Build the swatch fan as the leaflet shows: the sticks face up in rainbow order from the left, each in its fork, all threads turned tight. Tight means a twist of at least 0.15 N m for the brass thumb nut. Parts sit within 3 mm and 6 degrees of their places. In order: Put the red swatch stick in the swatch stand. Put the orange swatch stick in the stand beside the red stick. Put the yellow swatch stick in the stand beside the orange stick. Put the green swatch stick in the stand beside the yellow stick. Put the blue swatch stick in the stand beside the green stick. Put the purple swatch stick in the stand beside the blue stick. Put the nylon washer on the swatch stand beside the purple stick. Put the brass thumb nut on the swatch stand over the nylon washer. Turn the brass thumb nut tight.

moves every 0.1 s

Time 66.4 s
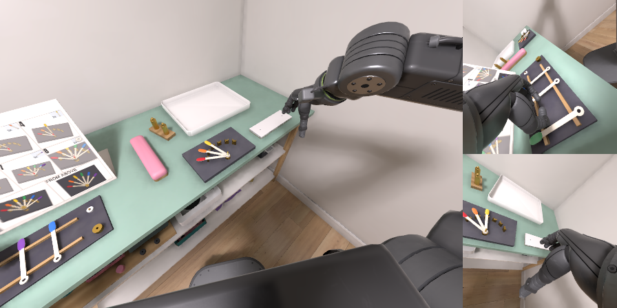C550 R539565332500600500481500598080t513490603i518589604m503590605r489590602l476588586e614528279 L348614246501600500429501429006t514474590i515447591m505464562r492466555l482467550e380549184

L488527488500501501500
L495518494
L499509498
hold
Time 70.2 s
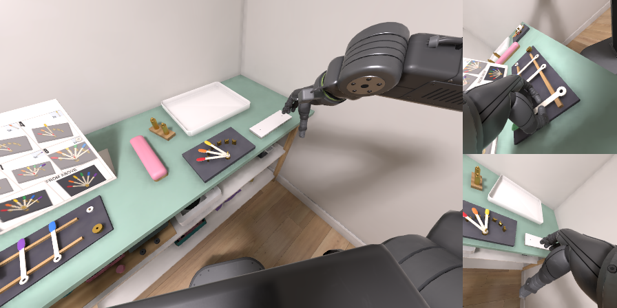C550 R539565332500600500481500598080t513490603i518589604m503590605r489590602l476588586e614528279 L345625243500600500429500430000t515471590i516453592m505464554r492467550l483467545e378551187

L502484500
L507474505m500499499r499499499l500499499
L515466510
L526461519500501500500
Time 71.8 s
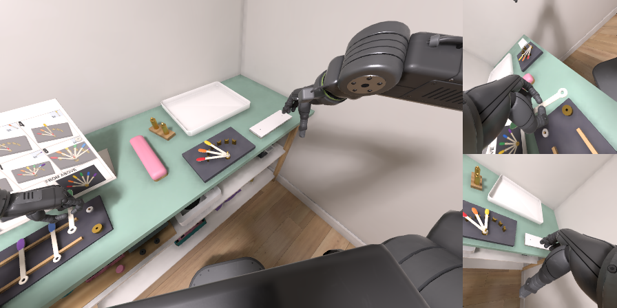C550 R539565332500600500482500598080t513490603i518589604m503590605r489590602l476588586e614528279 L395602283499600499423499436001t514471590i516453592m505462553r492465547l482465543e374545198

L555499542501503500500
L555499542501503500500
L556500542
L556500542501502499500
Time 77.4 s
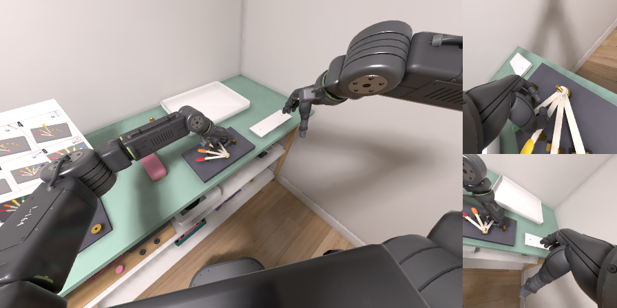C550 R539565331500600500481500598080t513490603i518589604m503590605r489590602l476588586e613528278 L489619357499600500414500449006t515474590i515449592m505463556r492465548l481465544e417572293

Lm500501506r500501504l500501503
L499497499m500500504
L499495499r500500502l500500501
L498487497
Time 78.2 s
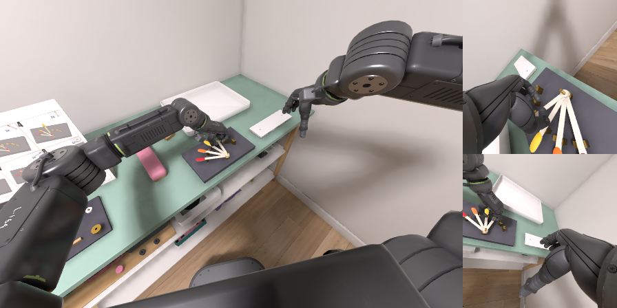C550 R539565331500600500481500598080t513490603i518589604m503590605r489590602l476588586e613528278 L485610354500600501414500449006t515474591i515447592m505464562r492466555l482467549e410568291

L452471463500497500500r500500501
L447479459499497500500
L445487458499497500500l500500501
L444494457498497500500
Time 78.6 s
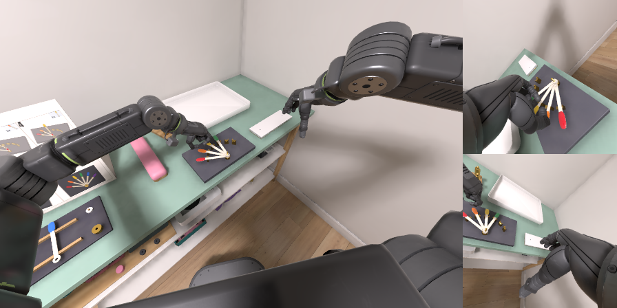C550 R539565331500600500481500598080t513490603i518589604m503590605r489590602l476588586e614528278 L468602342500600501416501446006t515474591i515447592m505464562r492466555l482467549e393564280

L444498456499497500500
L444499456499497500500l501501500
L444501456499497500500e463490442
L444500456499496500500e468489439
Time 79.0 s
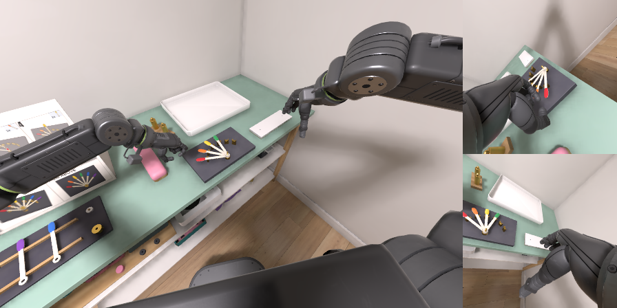C550 R539565331500600500481500598080t513490603i518589604m503590605r489590602l476588586e614528278 L449602327500600502418501443006t515474591i515447592m505464562r492466555l482467550e378563261

L444500456498496500500e473488437
L445500456499496500500e478487434
L444500457499497500500
L444500457499497500500
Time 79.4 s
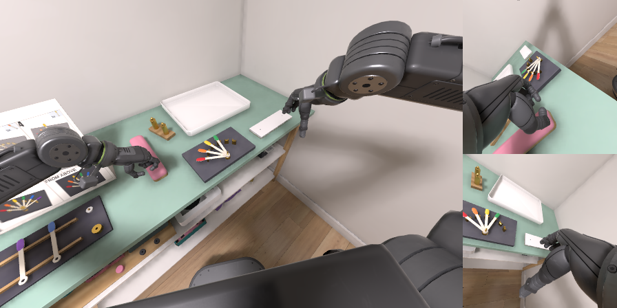C550 R539565332500600500481500598080t513490603i518589604m503590605r489590602l476588586e614528278 L431602313500600501421501439006t515474591i515447592m505464562r492466556l482468550e370558238

L444500457499497500500
L445500456499497500500
L444500456499497500500
L444500456499496500500
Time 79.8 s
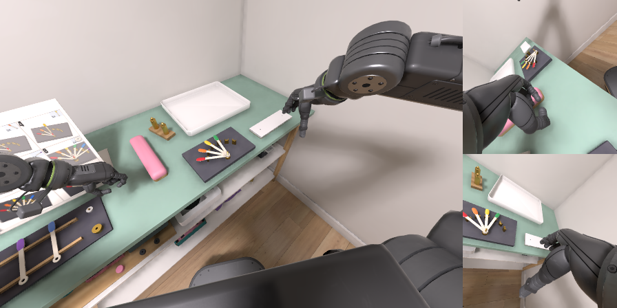C550 R539565332500600500481500598080t513490603i518589604m503590605r489590602l476588586e614528279 L412602299500600501423501436006t515474591i515447592m505464562r492466556l482468550e369551215

L444500457499496500500
L445503457499496500500
L446508458500497500500
L448518460500497500500e513493467
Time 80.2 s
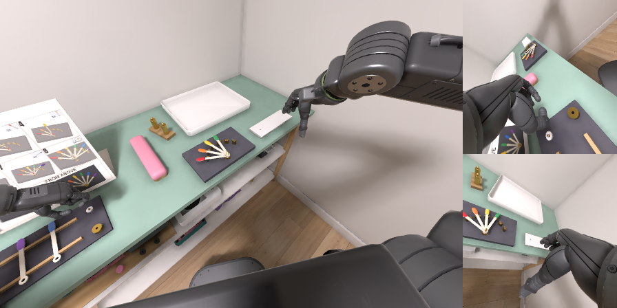C550 R539565332500600500481500598080t513490603i518589604m503590605r489590602l476588586e614528279 L393603285500600501426501433006t515474591i515447592m505464562r492466556l482468550e373544198

L451528462500497500500
L457534466499497500500
L464535471
L474532478499498501500
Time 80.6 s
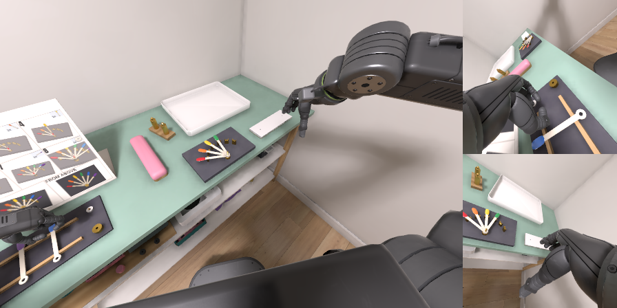C550 R539565332500600500481500598080t513490603i518589604m503590605r489590602l476588586e614528279 L378613273501600501428501430006t515474591i515447592m505464562r492466556l482468550e376544192

L484529487
L493522493
hold
hold
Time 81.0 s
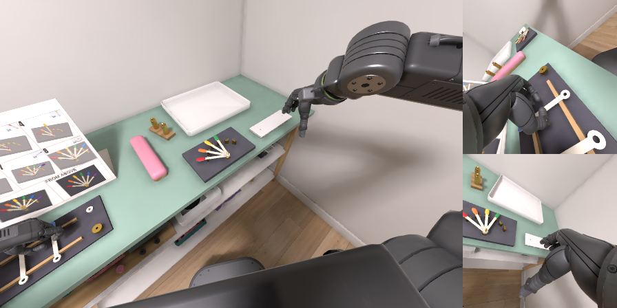C550 R539565332500600500481500598080t513490603i518589604m503590605r489590602l476588586e614528279 L374621270501600500429501430006t515474591i515447592m505464562r492466556l482468550e376545193

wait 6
L501499500
hold
hold
hold
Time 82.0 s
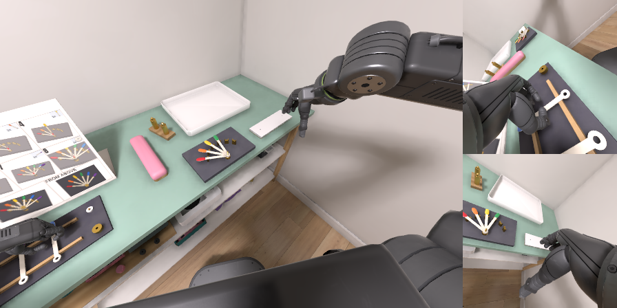C550 R539565332500600500481500598080t513490603i518589604m503590605r489590602l476588586e614528279 L374621270500600500429500430006t515474591i515447592m505464562r492466556l482468550e376545193

L502503499
L502507499
L502509499
L501509499
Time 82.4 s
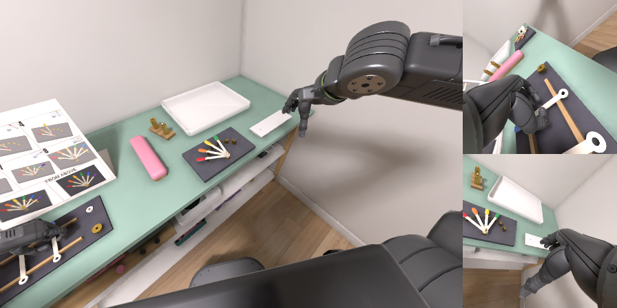C550 R539565332500600500481500598080t513490603i518589604m503590605r489590602l476588586e614528279 L374624270500600500429500430006t515474591i515447592m505464562r492466556l482468550e375545194

hold
hold
hold
hold
Lt500496500i501505500
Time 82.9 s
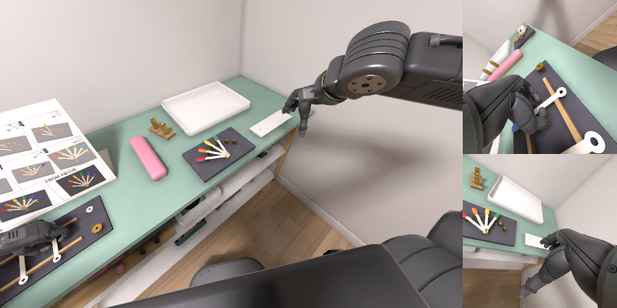C550 R539565332500600500481500598080t513490603i518589604m503590605r489590602l476588586e614528279 L374625270500600500429500430006t515474591i515447592m505464562r492466556l482468550e375546194

hold
Lt500496500i501505500
Lt500497500i500505500
Lt500501500i500503500
Lt500500499i500502499
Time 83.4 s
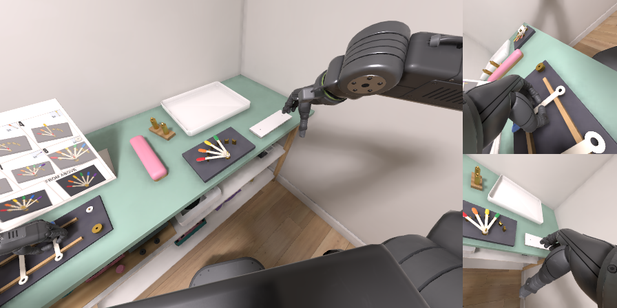C550 R539565332500600500481500598080t513490603i518589604m503590605r489590602l476588586e614528279 L374625270500600500429500430000t514471591i515452593m506464562r492466556l482468550e375546194

Lt501497497i501503497m500500498r500500498l500500498
Lm500500497
Lt501494498i501505498r500500497
Lt500494498m500500497l501500498
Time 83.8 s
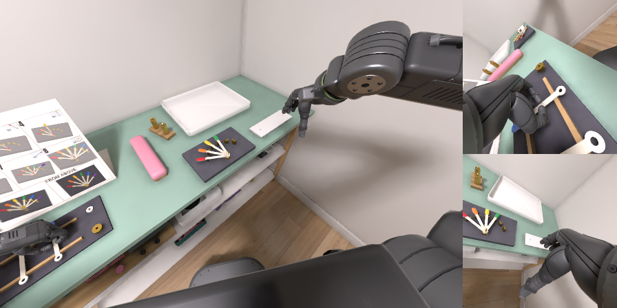C550 R539565332500600500481500598080t513490603i518589604m503590605r489590602l476588586e614528279 L374625270500600500429500430001t515471590i516453591m506464560r492466553l482467548e375546194

Lm500500497r500500498
Lr500500498l501499498
Lm500500497r500500498l500500498
hold
L500499499m500500497r500500498l500500498
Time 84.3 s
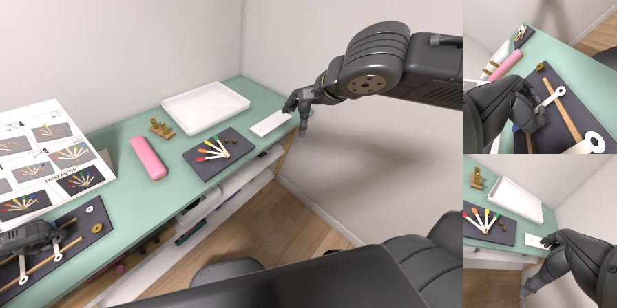C550 R539565332500600500481500598080t513490603i518589604m503590605r489590602l476588586e614528279 L374625270500600500429500430000t515471591i516453592m506463556r492466551l483467545e375546194

L500492499
L501484500
L508473505500501501500m500499499r500499498l500499499
L516466510500503501500
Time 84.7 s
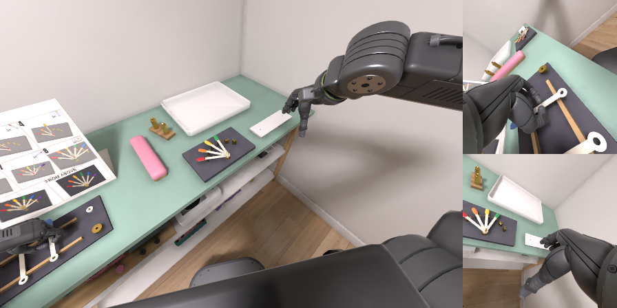C550 R539565332500600500481500598080t513490603i518589604m503590605r489590602l476588586e614528279 L375620270500600500429500430000t514471591i516453592m506463554r492466549l482467544e376545193

L527461518500505500500
L535460525500506500500
L542462530500507499500
L546467533500507500500i501506497r499499499l500499500
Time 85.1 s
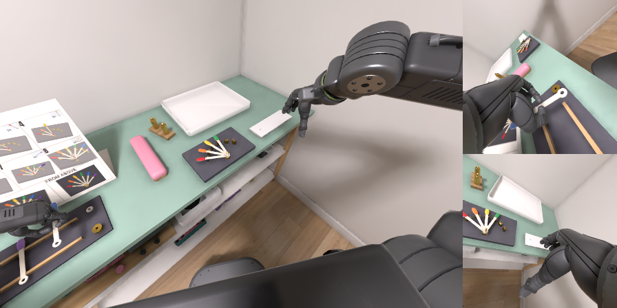C550 R539565332500600500482500598080t513490603i518589604m503590605r489590602l476588586e614528279 L385607278499600500425499434001t514471591i516453592m506463553r492465548l482466543e375544195

L550478535501508499500
L553488538501508500500
L555495539501509499500
L555498540501509500500
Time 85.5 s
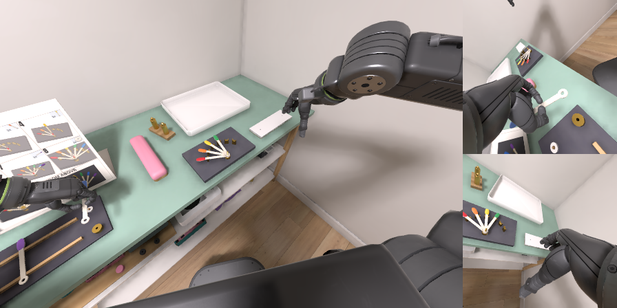C550 R539565332500600500482500598080t513490603i518589604m503590605r489590602l476588586e614528279 L402602291499600500419499442001t514471591i516453592m506463553r491465547l482465543e371548207

L556499539501509499500
L556500539501508500500
L556499539500508500500e501520566
L556500540500508500500e507517570
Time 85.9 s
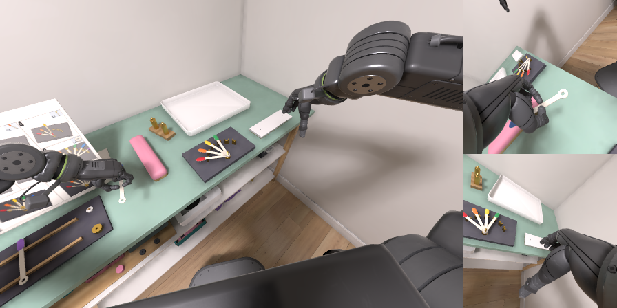C550 R539565332500600500482500598080t513490603i518589604m503590605r489590602l476588586e614528279 L421602304499600500413499450001t514471591i516453592m506463553r491465547l482465543e369556228

L555499540501509500500
L555500540501509500500
L555500539501509500500
L556500539501509500500
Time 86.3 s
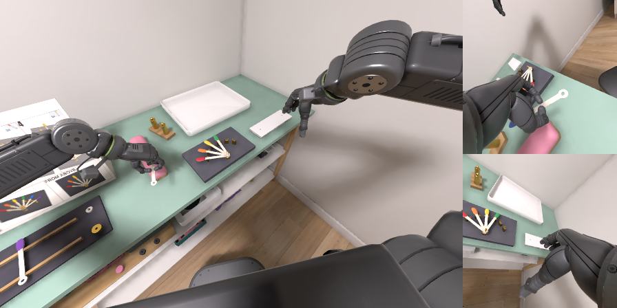C550 R539565332500600500482500598080t513490603i518589604m503590605r489590602l476588586e614528278 L437601317499600500409499459001t514471591i516453592m506463553r491465547l482465543e374560251

L556500539501509500500
L555499540501509500500
L555499540501508499500
L555500540501508500500e547502553
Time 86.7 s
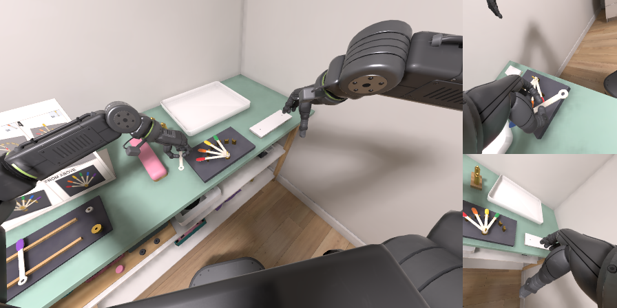C550 R539565331500600500482500598080t513490603i518589604m503590605r489590602l476588586e614528278 L458601332500600499405499470001t514471591i516453592m506463553r491465547l482465543e386563272

L555501540501508500500e551500549
L554503540501509500500e555500545
L552509538501509500500e558502540
L550514536502508500500t502495497r500499500
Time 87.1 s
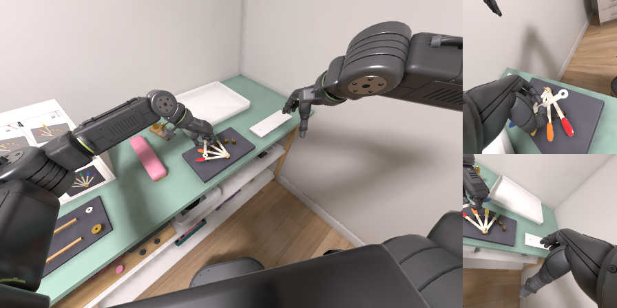C550 R539565331500600500482500598080t513490603i518589604m503590605r489590602l476588586e613528278 L477603345500600499402499480001t514471591i516453592m506463553r491465547l482465543e404564288

L545518533502507500500
L539519528502506500500
L529519521
L519518514501503500500
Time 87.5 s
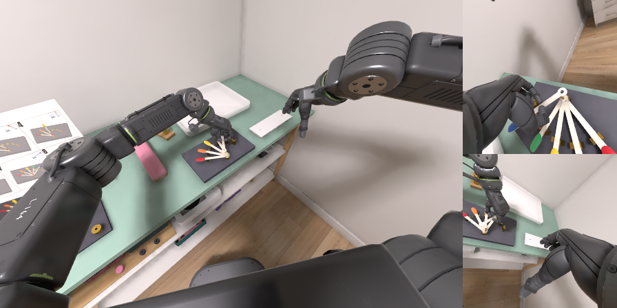C550 R539565331500600500482500598080t513490603i518589604m503590605r489590602l476588586e613528278 L491609356500600499401500487001t515471590i516453592m506463553r491464547l482465543e423566296

L509513508
hold
hold
hold
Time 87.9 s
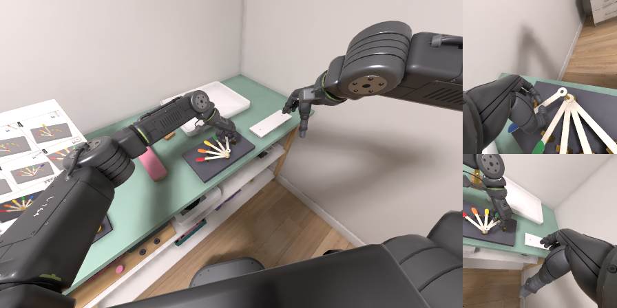C550 R539565331500600500481500598080t513490603i518589604m503590605r489590602l476588586e613528278 L494612358500600500401500489001t515471590i516453592m506463553r491464547l482465543e428567298

L499499499501500500500
hold
L498500499501501500500
L497500499501504500500
L497501499501505500500
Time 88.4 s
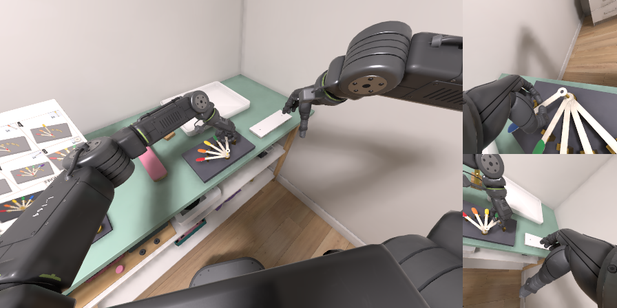C550 R539565331500600500481500598080t513490603i518589604m503590605r489590602l476588586e613528278 L493612358499600501400500491001t515471590i516453592m506463553r491464547l482465543e428568297

L498501499
L499503498
L500506498
L500509498
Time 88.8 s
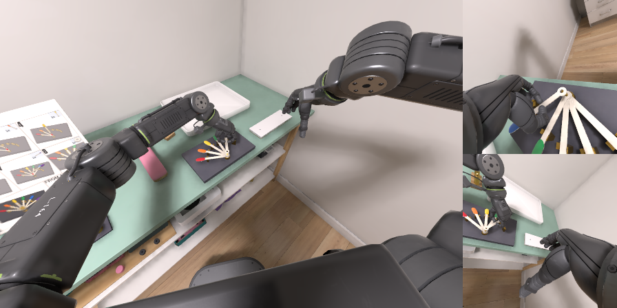C550 R539565331500600500481500598080t513490603i518589604m503590605r489590602l476588586e613528278 L493614358499600501400500493001t515471590i516453592m506463553r491464547l482465543e428568297

L499511499
L499511499
L499511499
L499509499
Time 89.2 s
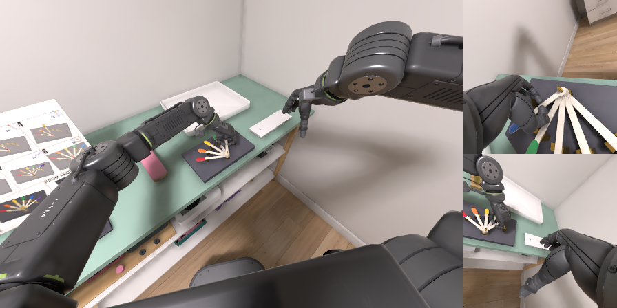C550 R539565331500600500481500598080t513490603i518589604m503590605r489590602l476588586e613528278 L493618358500600501400500493001t515471590i516453592m506463553r491464547l482465543e429570297

hold
hold
hold
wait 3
L498499498
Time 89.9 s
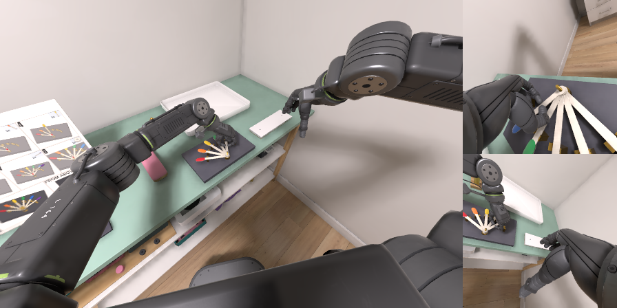C550 R539565331500600500481500598080t513490603i518589604m503590605r489590602l476588586e613528278 L493619358499600501400500493001t516471590i516453592m506463553r491464547l482465543e429571297

hold
hold
Lt500495499i501506496
hold
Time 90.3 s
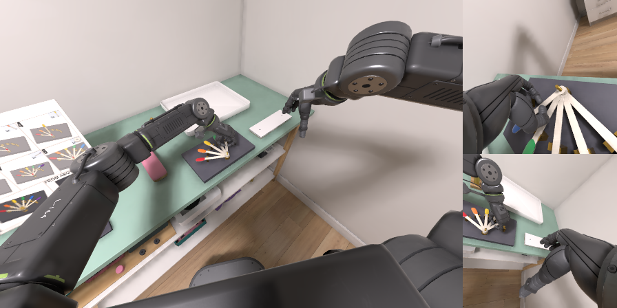C550 R539565331500600500481500598080t513490603i518589604m503590605r489590602l476588586e613528278 L493619358499600501400500493001t516471591i516453592m506463553r491464547l482465543e429571297

hold
Lt500496498
Lt500498499i500502499
Lt500501500i500499500
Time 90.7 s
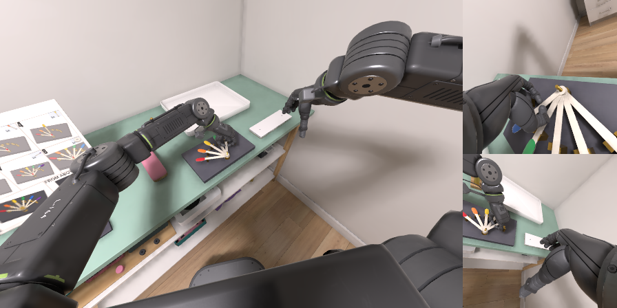C550 R539565331500600500481500598080t513490603i518589604m503590605r489590602l476588586e613528278 L493619358499600501400500493001t516471591i516453592m506463553r491464547l482465543e429571297

hold
L499499498t500503500i500498500
Lt500504500i500497500
Lt500504500i500495500m500500501r500500501l500500501
